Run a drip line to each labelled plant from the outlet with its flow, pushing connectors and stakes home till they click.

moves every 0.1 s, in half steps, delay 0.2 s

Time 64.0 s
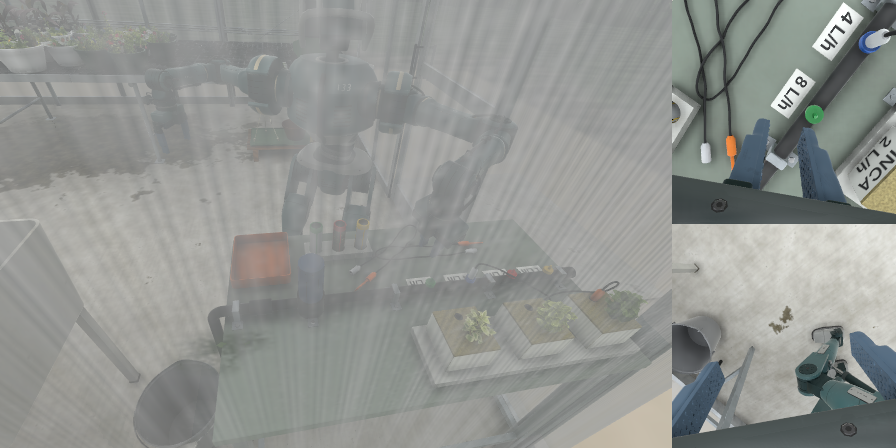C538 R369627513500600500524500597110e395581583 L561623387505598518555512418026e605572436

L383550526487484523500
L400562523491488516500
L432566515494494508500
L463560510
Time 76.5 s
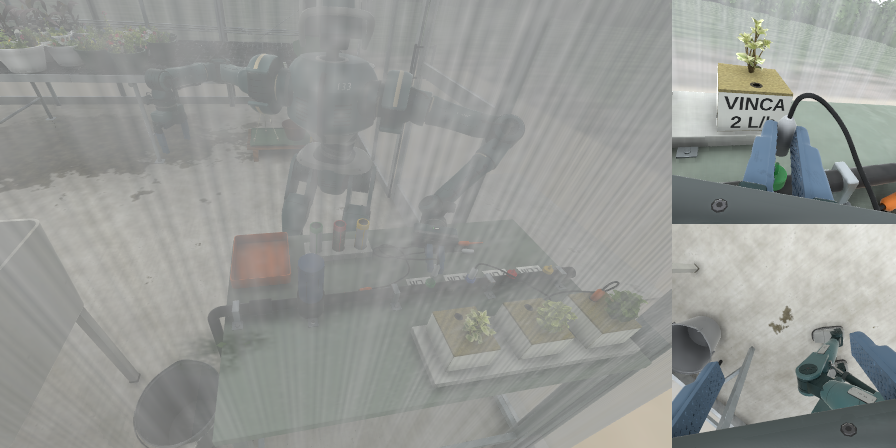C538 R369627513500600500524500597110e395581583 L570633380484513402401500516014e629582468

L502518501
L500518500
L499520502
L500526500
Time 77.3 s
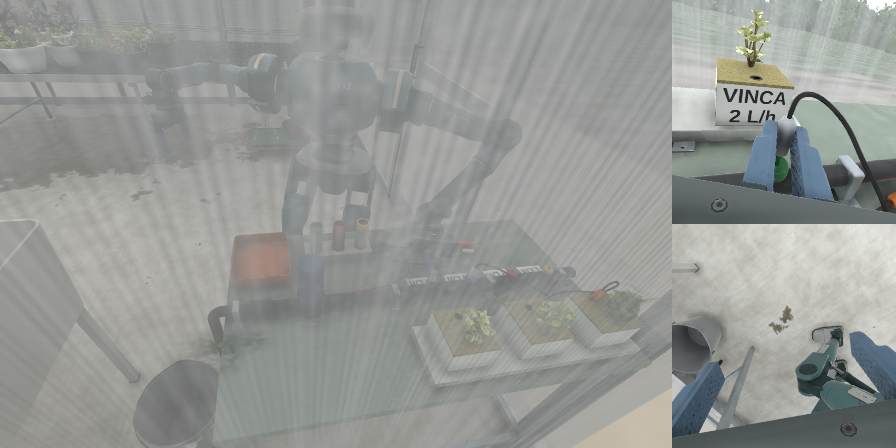C538 R368627513500600500524500597110e395581583 L569636380484509402401500516014e627585465

L500500500
L505486504
L509472509
L513468510
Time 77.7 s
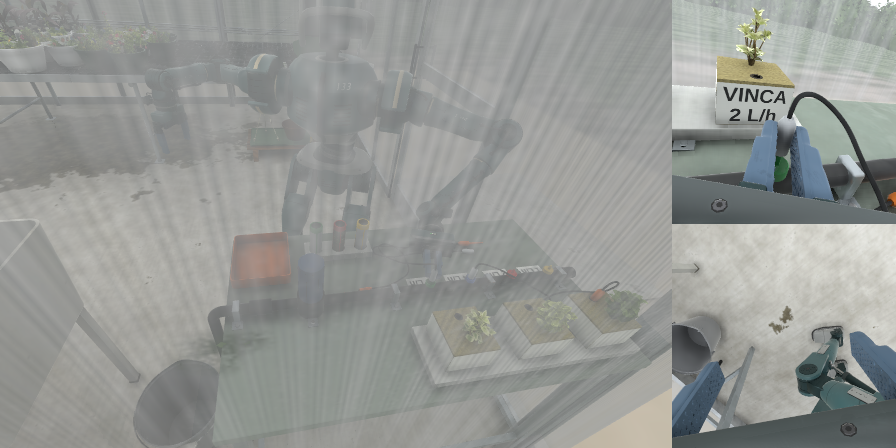C538 R368627513500600500524500597110e395581583 L569636379484512402401500516014e628584466

L515474511
L510484507
hold
hold
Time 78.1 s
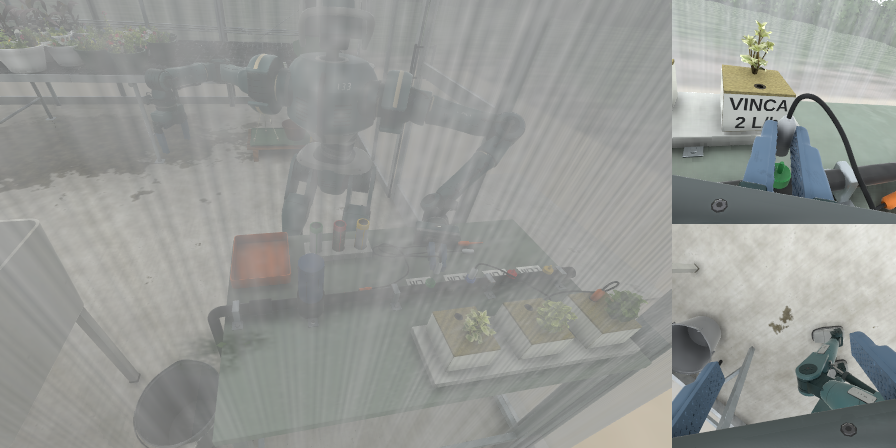C538 R369627513500600500524500597110e395581583 L572631381484513402401500516014e630581471

L500500500
L498502499
L492510494
L483518488
L485520489
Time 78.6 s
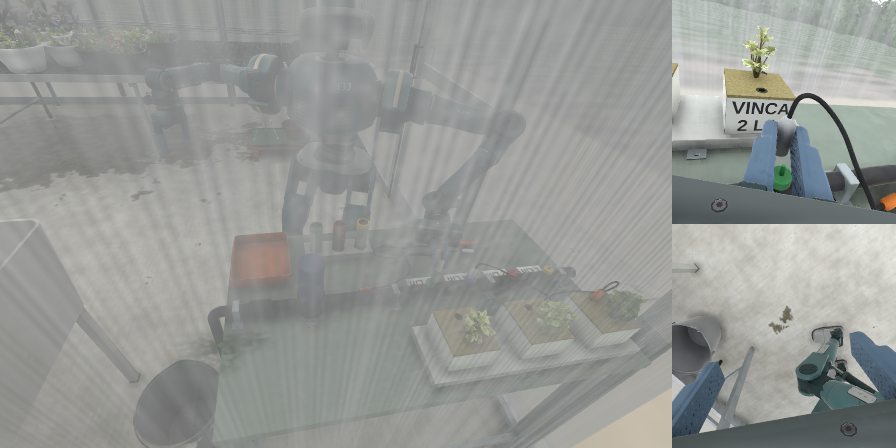C538 R369627513500600500524500597110e395581583 L572630382484513402401500516014e630580472

L492518494
L496516498
L498516499
L500518500
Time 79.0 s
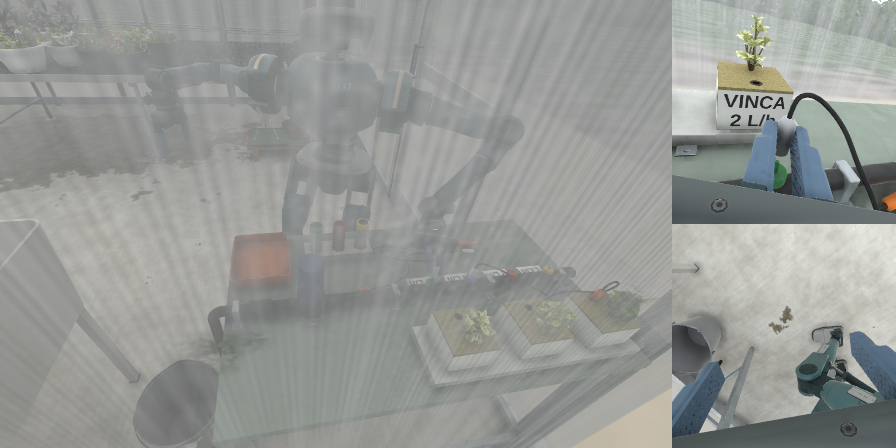C538 R368627513500600500524500597110e395581583 L570633380484513402401500516014e629583467

L500518500
L500518500
L498520499
L498520499
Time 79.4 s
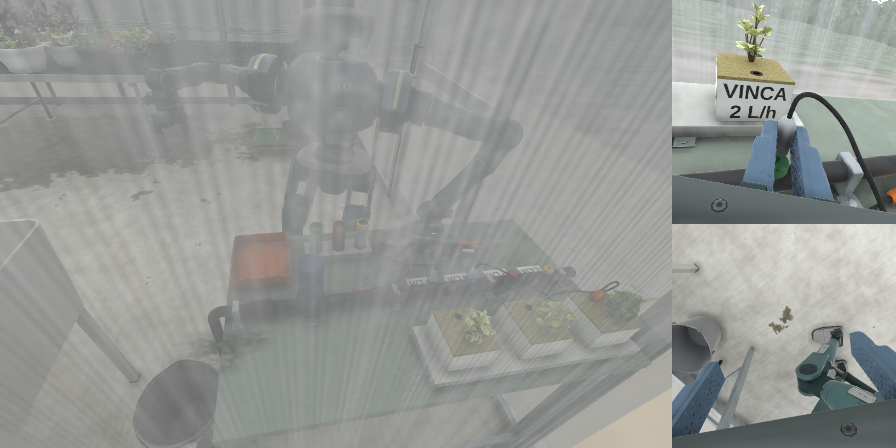C538 R369627513500600500524500597110e395581583 L570637380484512402401500516014e628584466

hold
hold
hold
L497520497
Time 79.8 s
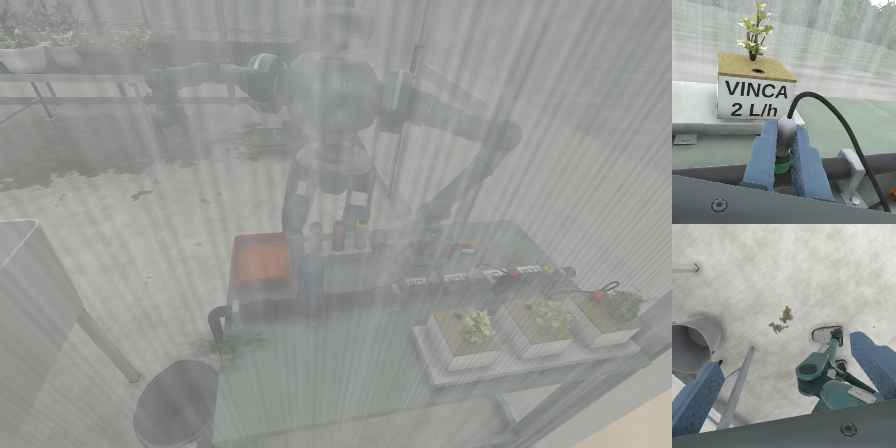C538 R369627513500600500524500597110e395581583 L570638380484511402401500516014e627585465

L497528497
L497534497
L497536497
L497532497
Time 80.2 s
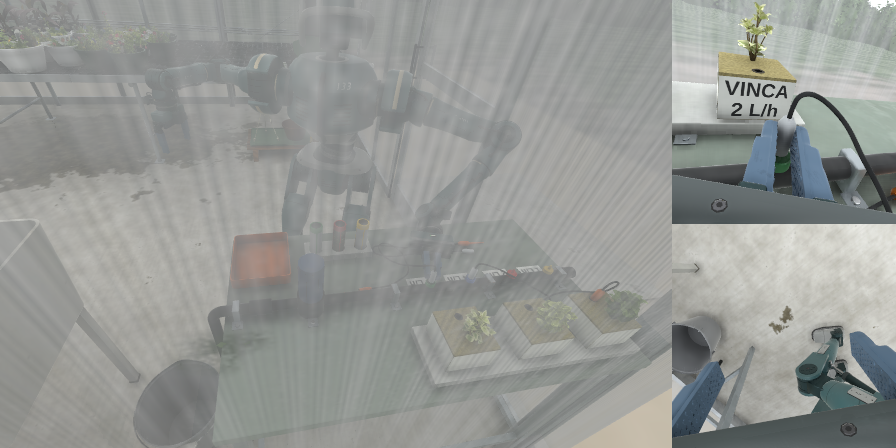C538 R368627513500600500524500597110e395581583 L570639380484510402401500516014e627586465

L497532497510502498500
hold
hold
L497522497
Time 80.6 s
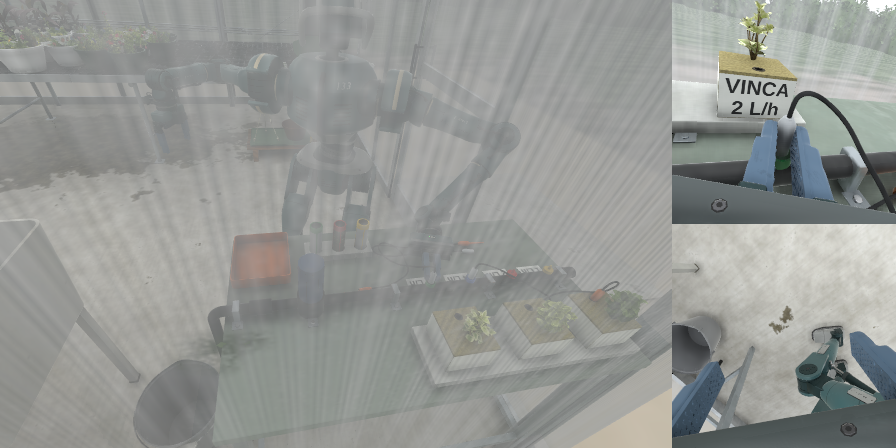C538 R368627513500600500524500597110e395581583 L570639380485509402401500515014e626586464

L497512497
L497504497
L497498497
hold
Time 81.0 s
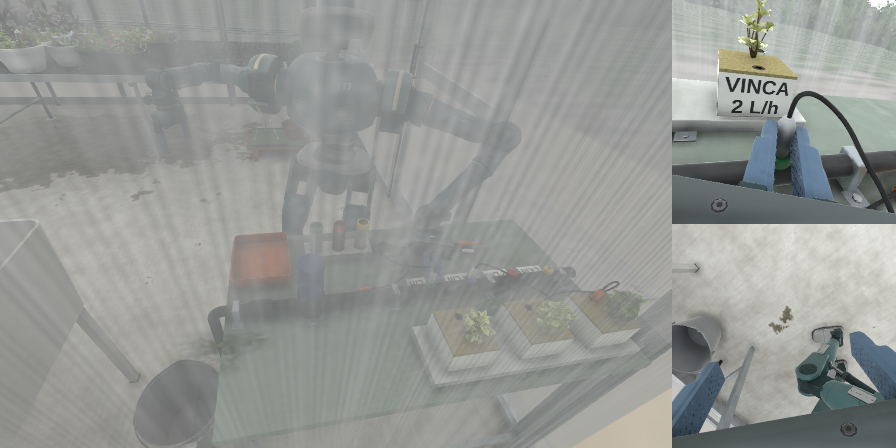C538 R368627513500600500524500597110e395581583 L570639380484510402401500516014e627586464

hold
hold
L497500497500500500523
hold
hold
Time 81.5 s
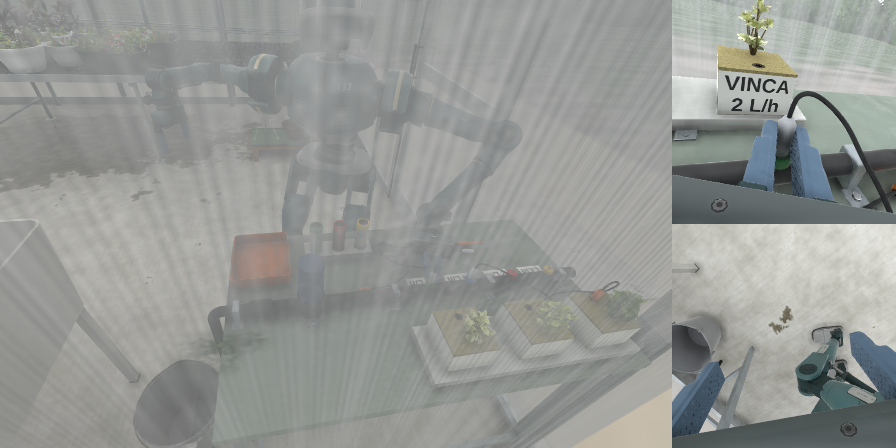C538 R369627513500600500524500597110e395581583 L570639380484513402401500516014e627585465

L500500500
hold
hold
hold
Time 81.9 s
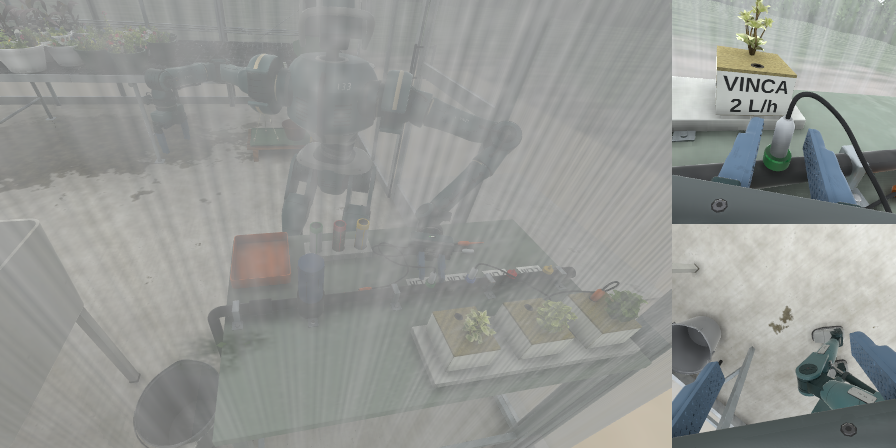C538 R368627513500600500524500597110e395581583 L569639380484513402401500516036e627585465

hold
L504496521
L508492545
L514484572
L515476588
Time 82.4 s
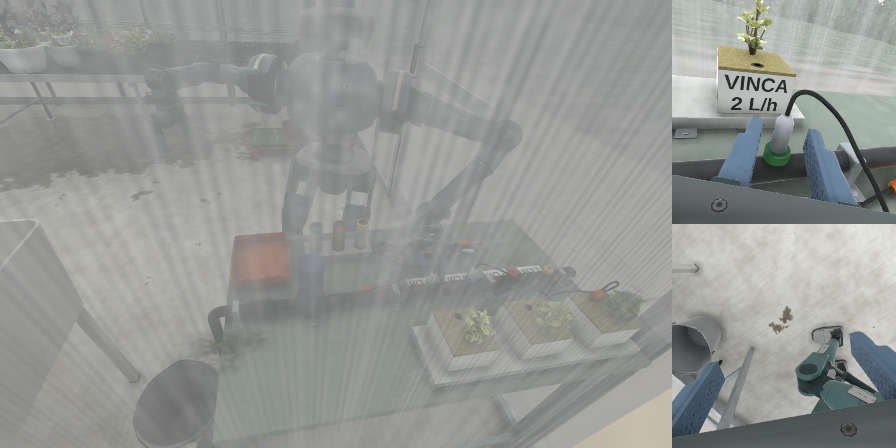C538 R369627513500600500524500597110e395581583 L570639383484513402401500516037e628585466

L516466595
L515460594
L512464580498502499500
L511472562e511468558
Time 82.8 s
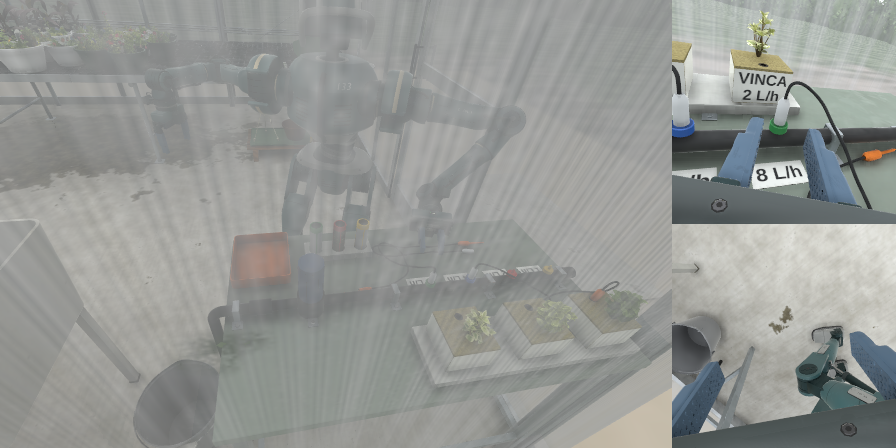C538 R369627513500600500524500597110e395581583 L573633401484513402401500516037e632578477

L507484534e505484537
Le501494512
hold
hold
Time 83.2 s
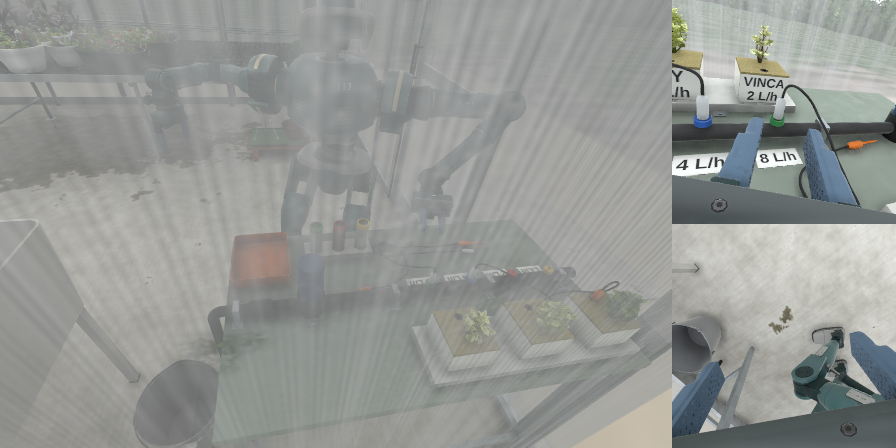C538 R369627513500600500524500597110e395581583 L575628412484513402401500516037e634571488

L500500500
B501497503
B503492507
B506485512
B508479517
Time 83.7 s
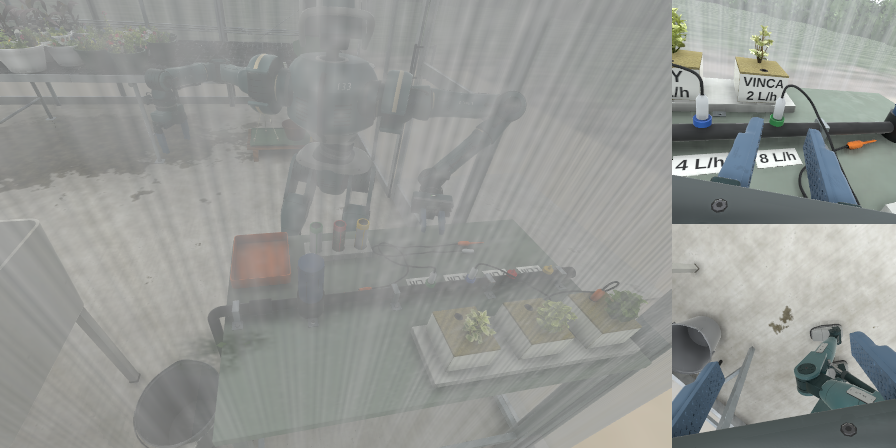C538 R368627513500600500524500597110e394581582 L575628411484512402401500516037e634571488

B510474521
B512470524
B514467527
B514465529
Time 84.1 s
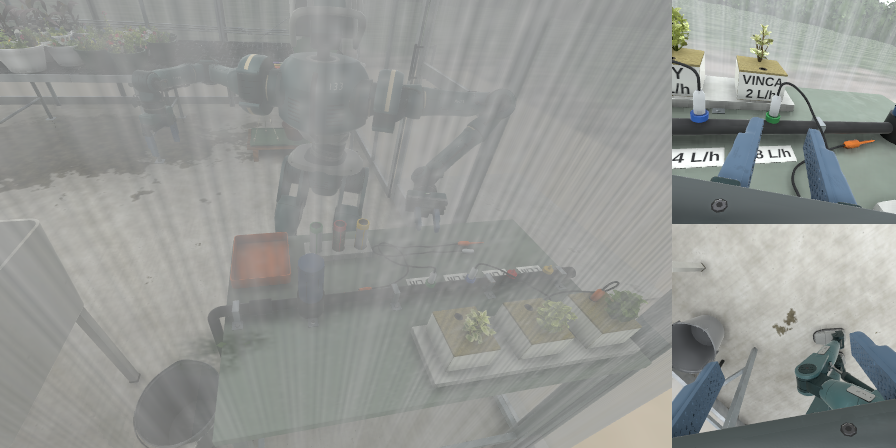C538 R362627506500600500520500598110e384581576 L572628413488513402401500513037e627571493

B515464530
B515463530
B514464529
B513467527
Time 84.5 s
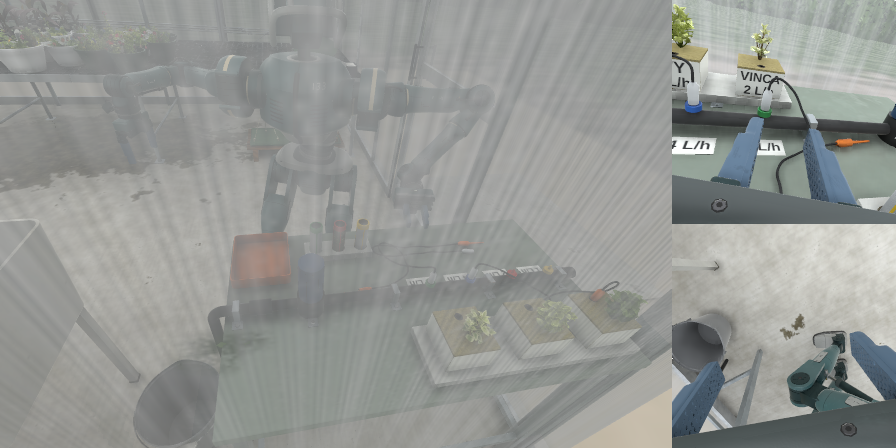C538 R349627493500600500512500599110e364581563 L565628417495513401400500505037e614571501

B512471524
B511474521
B508479517
B506485513
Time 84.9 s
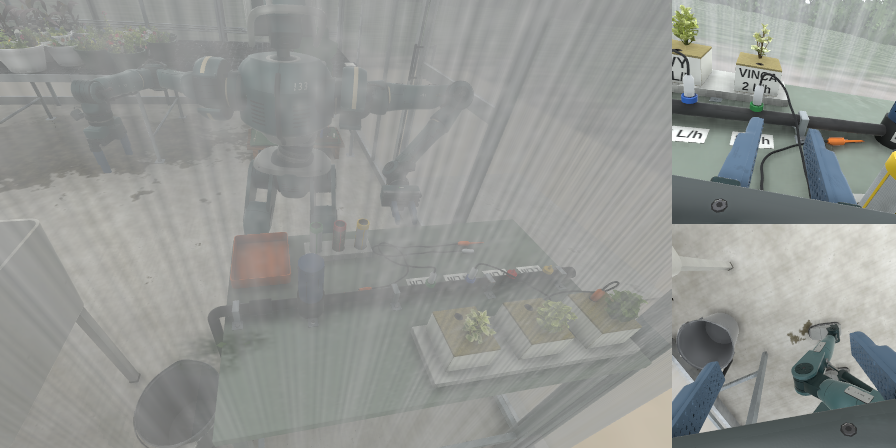C538 R336627477500600500504500600110e346581550 L558628420504512401400500496037e600571507

B503491508
hold
hold
hold
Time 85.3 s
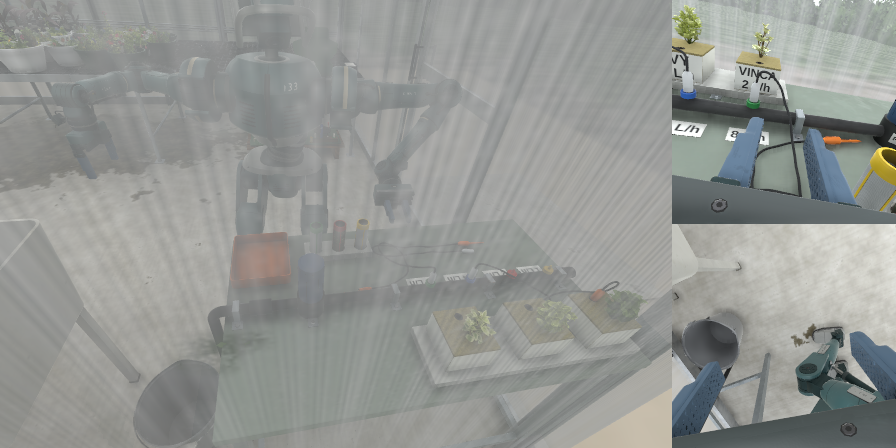C538 R330627468500600500499500600110e338581542 L554628421509513401400500491037e593571510

hold
hold
L485480489488508492490
L473458477476518485500
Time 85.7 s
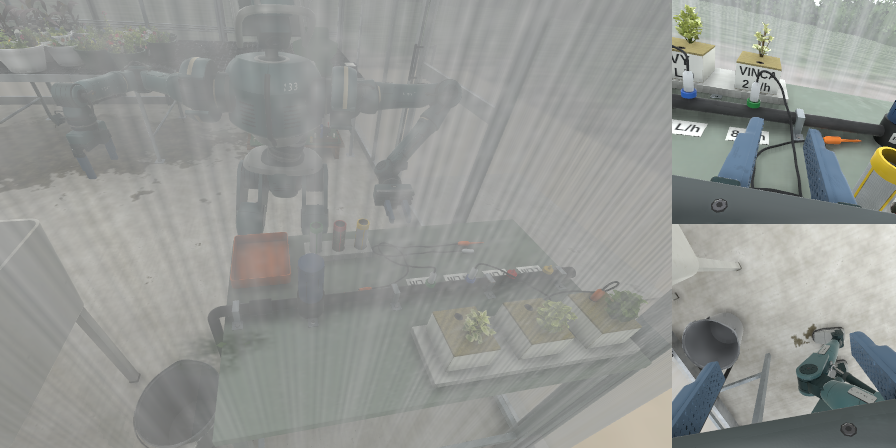C538 R330627468500600500499500600110e338581542 L555628421509513401400500491037e593571510

L460442471470526480500
L453434472465528475500
L444426477460532471500
L438424481457534470500
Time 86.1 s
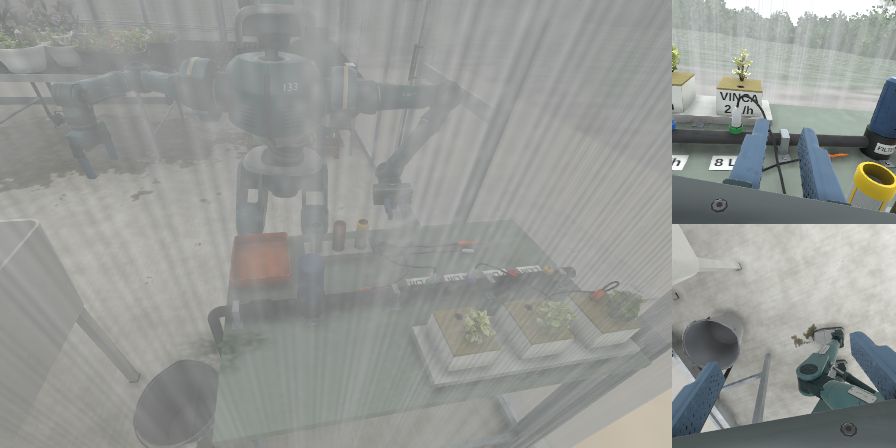C538 R330627468500600500499500600110e338581542 L550621417498499400400509502027e594572508

L434424490455534469500
L433428498453532468500
L432434509454532466500
L434442516454532466500
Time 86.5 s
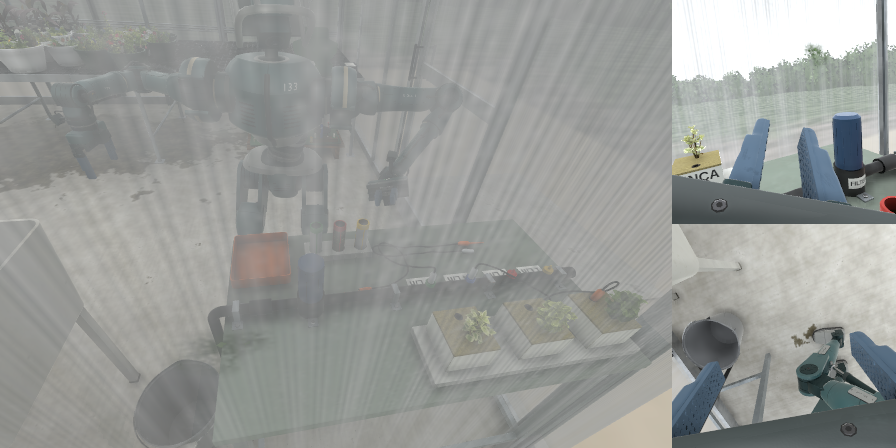C538 R330627468500600500499500600110e338581542 L537605413472472408407533518027e594574505

L434450521454532466500
L437456524454530466500
L440464530455530464500
L443474534455528464500
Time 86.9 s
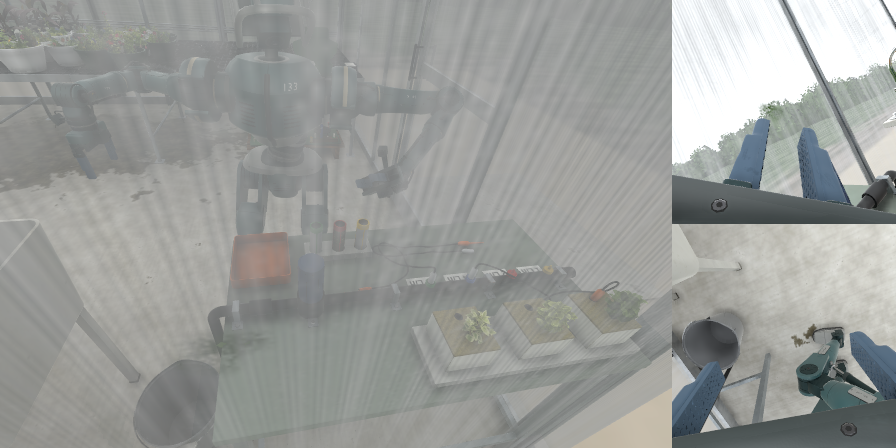C538 R330627468500600500499500600110e338581542 L523593416444455430424561521027e594575502

L448486533455528464500
L450494532455528464500
L457502531454526462500
L464508527454524462500
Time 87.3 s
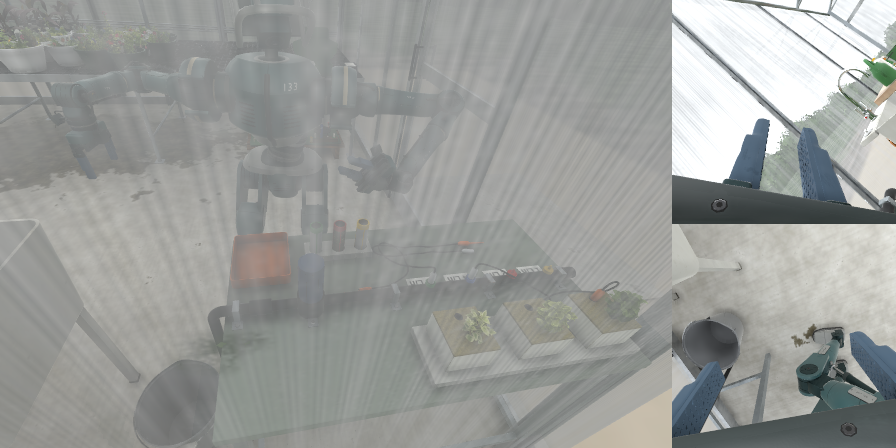C538 R330627468500600500499500600110e338581542 L512587422423453456443581512027e594577498

L470518524454524462500
L476526520454522462500
L481534513453520459500
L488538508453520459500
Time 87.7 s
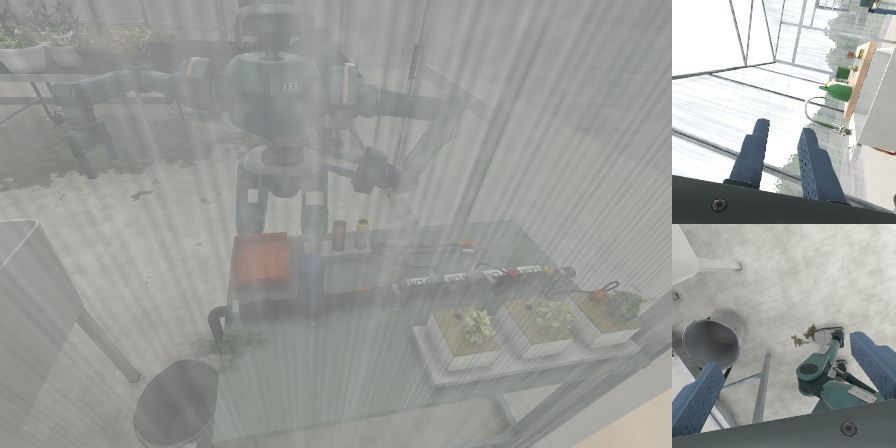C538 R330627468500600500499500600110e338581542 L503589429405470488471595488027e594578493

L495544498455518460500
L500548489453518459500
L510550478454516457500e495496467
L516552470454514457500e494492469
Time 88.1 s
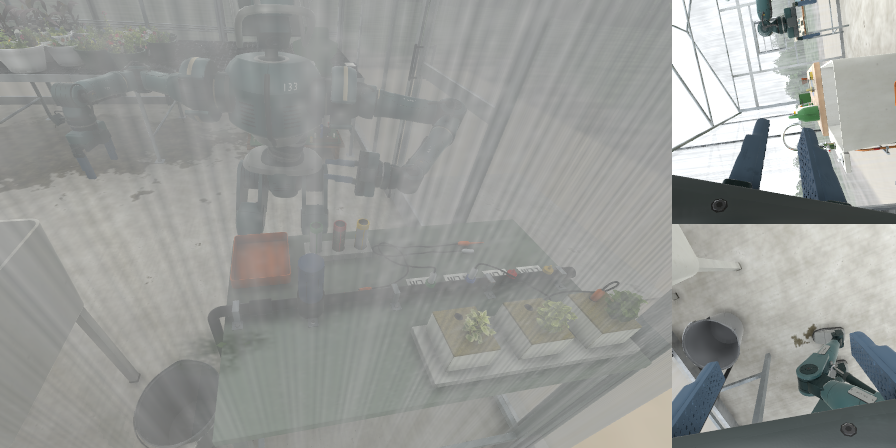C538 R330627468500600500499500600110e338581542 L501597431400498508495590458027e593579488

L523552458454512457500
L529554450454510455500
L539552438454508455500
L545550430454508455500
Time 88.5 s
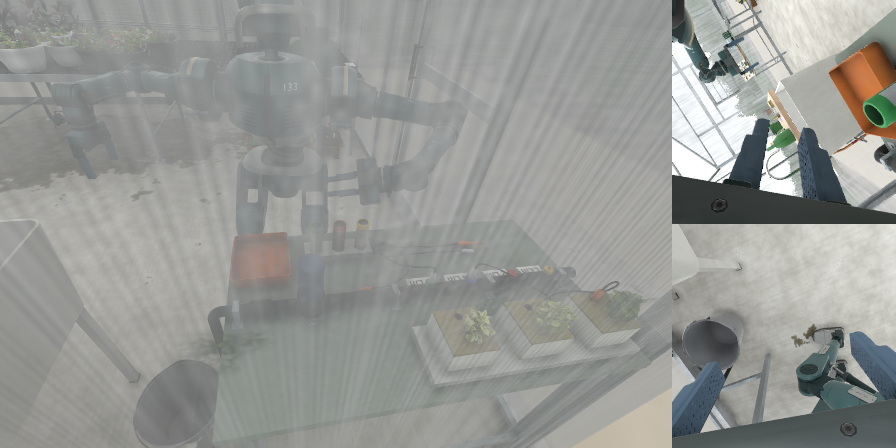C538 R330627468500600500499500600110e338581542 L504608425406532513514569429027e592578481

L551548420455506453500
L555546413455504453500
L562550407453502453500
L568554403455500453500
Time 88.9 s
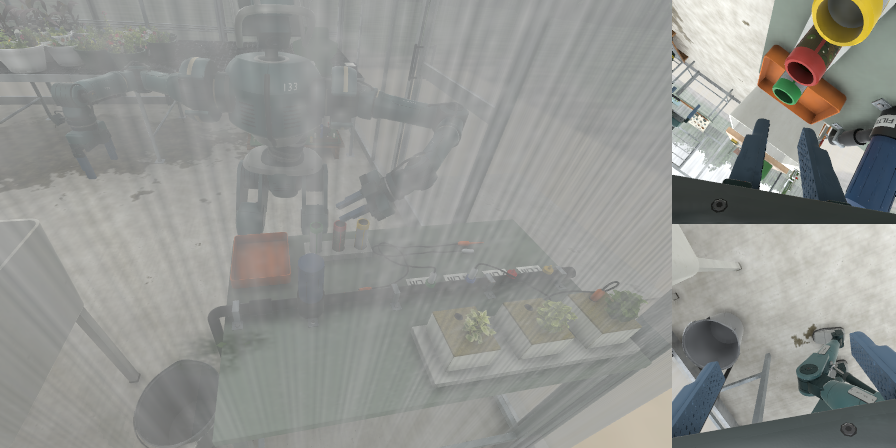C538 R330627468500600500499500600110e338581542 L513619410423563503526536410027e590578475

L564564411460498458500
L557574423466498463500
L541574448478498475500
L524562471487498485500
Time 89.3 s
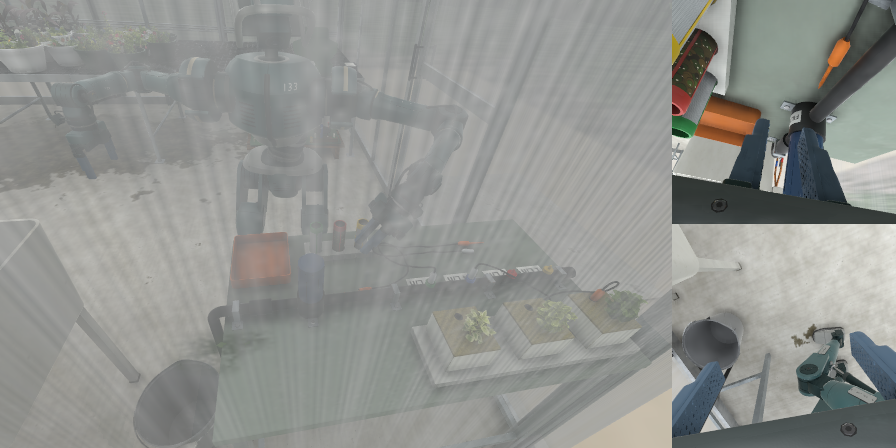C538 R330627468500600500499500600110e338581542 L526630391446582480531497405027e588578469

L511540490
Le499498497
hold
hold
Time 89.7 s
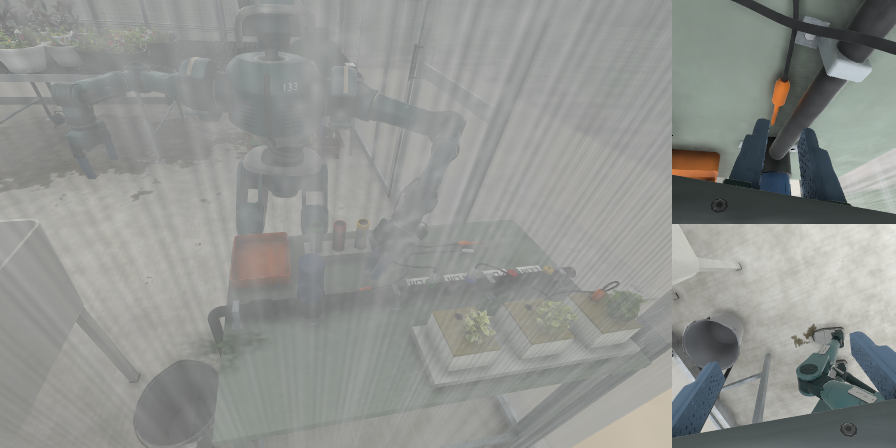C538 R330627468500600500499500600110e338581542 L532642383457585470530483406027e586581466

L500518504500500500495
L501534507
L498544505
L491542500
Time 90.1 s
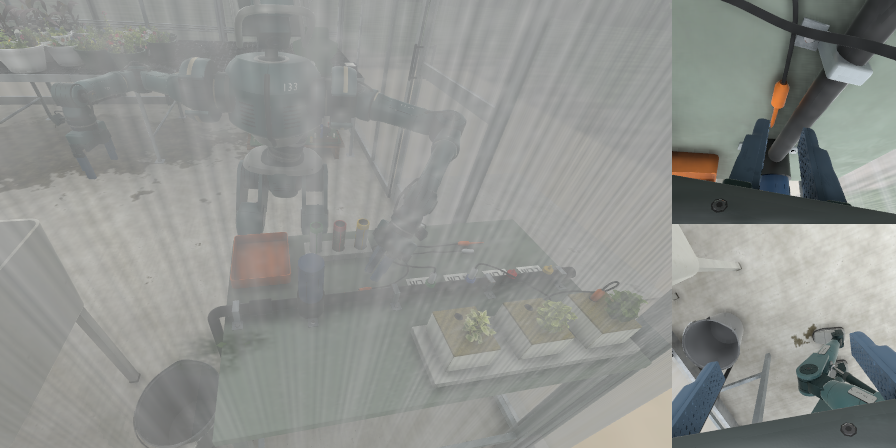C538 R330627468500600500499500600110e338581542 L532643383457585470530482406023e586580466

L485540493
L484536491
L488530492
L492524494
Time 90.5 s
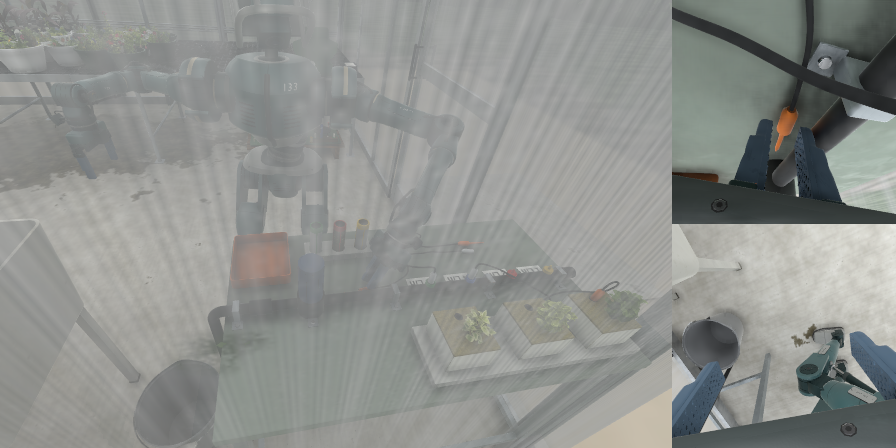C538 R330627468500600500499500600110e338581542 L531652383457585470530482406022e585583464

L495514496
hold
hold
L495510496
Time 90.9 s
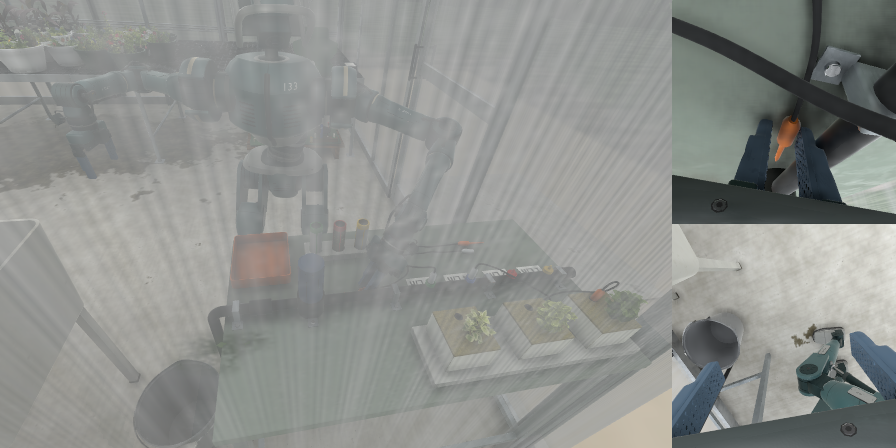C538 R330627468500600500499500600110e338581542 L529655383457585470530483406022e584585462

L494506495498498499478
L494504493
L496504489
L499504493500500500500
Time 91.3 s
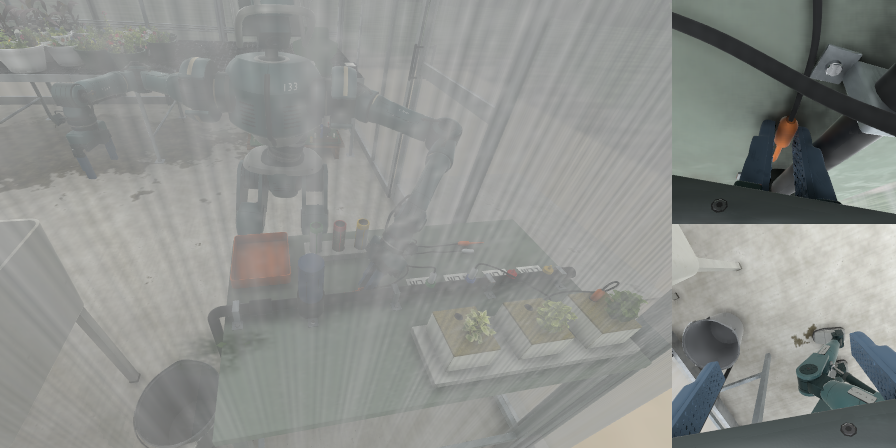C538 R330627468500600500499500600110e338581542 L529655382457585470530483406015e584585462

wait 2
L501502498
hold
L501500498
L504482500
L507460503
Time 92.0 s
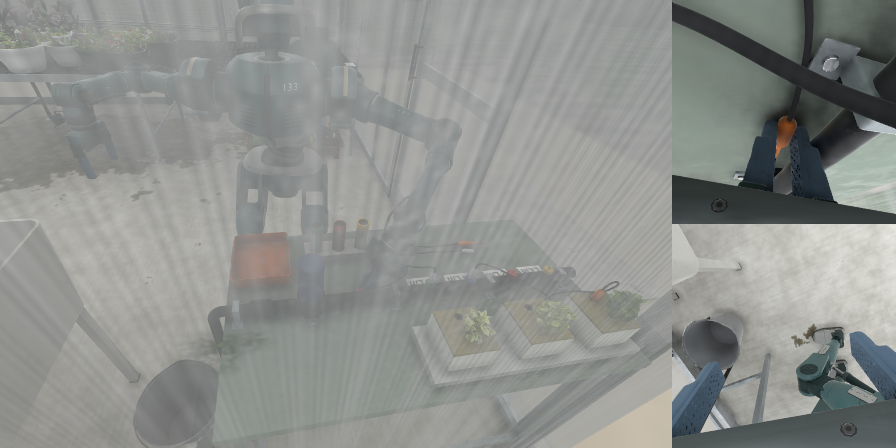C538 R330627468500600500499500600110e338581542 L529655381457585471531483406013e583585461

L505436502
L503424499
L502426501
L500426500
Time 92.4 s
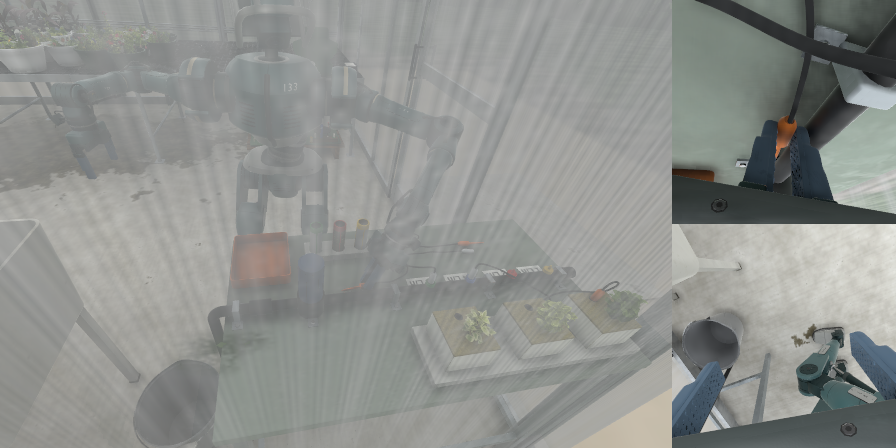C538 R330627468500600500499500600110e338581542 L529650382457586471530483406013e584582463

L504424502502504496500e504470502
L511420500504508491500
L532414497511514474500
L555412494516522459500
